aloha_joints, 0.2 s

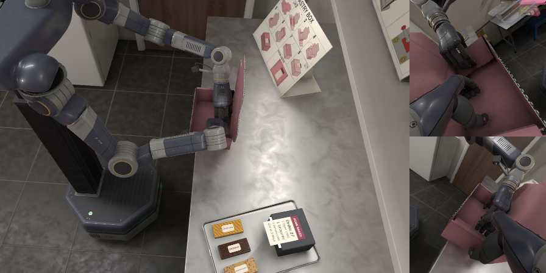R joints 16 42 -29 62 61 -90 -75, 530 -80 43, -1 9 -100, 2 100 9, 43, tips 15 19 125, 21 78 126, 4 77 125, -12 74 122, -27 76 109. L joints 22 50 -57 58 73 -73 -64, 550 65 17, 0 0 -100, -13 99 0, 51, tips 15 -14 124, 21 -80 125, 4 -79 125, -12 -80 121, -28 -82 109. Torso joints 638. Base. Camera 530 -801 1130, -2 56 -83, 100 6 2
[0.386, 0.871, -0.999, 1.011, 1.270, -1.266, -1.122, 0.53, 0.015, -0.014, 0.124, 0.021, -0.080, 0.125, 0.004, -0.079, 0.125, -0.012, -0.080, 0.121, -0.028, -0.082, 0.109, 0.276, 0.728, -0.512, 1.079, 1.057, -1.568, -1.307, 0.45, 0.015, 0.019, 0.125, 0.021, 0.078, 0.126, 0.004, 0.077, 0.125, -0.012, 0.074, 0.122, -0.027, 0.076, 0.109, 0.638, 0.000, 0.000, 0.000]

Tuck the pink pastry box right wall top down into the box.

[0.375, 0.871, -1.012, 0.989, 1.247, -1.259, -1.120, 0.53, 0.015, -0.015, 0.125, 0.020, -0.078, 0.126, 0.003, -0.081, 0.126, -0.012, -0.080, 0.121, -0.027, -0.081, 0.109, 0.276, 0.731, -0.515, 1.071, 1.050, -1.567, -1.311, 0.35, 0.015, 0.025, 0.124, 0.021, 0.072, 0.125, 0.004, 0.074, 0.124, -0.012, 0.074, 0.122, -0.027, 0.074, 0.109, 0.637, 0.000, 0.000, 0.000]
